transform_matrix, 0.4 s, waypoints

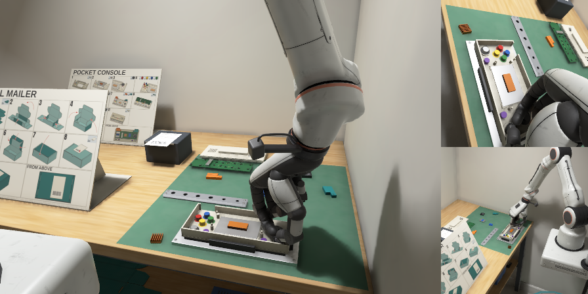R 437 -298 827, -19 -15 -97, 78 58 -24, 0, tips 24 52 155, 26 80 157, 9 64 89, -15 61 80, -31 60 72. Base. Camera -42 -303 1199, 91 21 -36, 21 -98 -4
matrix: -0.596 0.781 -0.186 0.437 0.803 0.577 -0.148 -0.298 -0.009 -0.238 -0.971 0.827; gripper: 0.000; thumb: 0.024 0.052 0.155; index: 0.026 0.080 0.157; middle: 0.009 0.064 0.089; ring: -0.015 0.061 0.080; little: -0.031 0.060 0.072
base: 0.000 0.000 0.000

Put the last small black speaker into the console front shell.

matrix: -0.597 0.781 -0.185 0.438 0.803 0.578 -0.149 -0.298 -0.010 -0.238 -0.971 0.826; thumb: 0.025 0.060 0.152; index: 0.027 0.073 0.153; little: -0.030 0.059 0.073
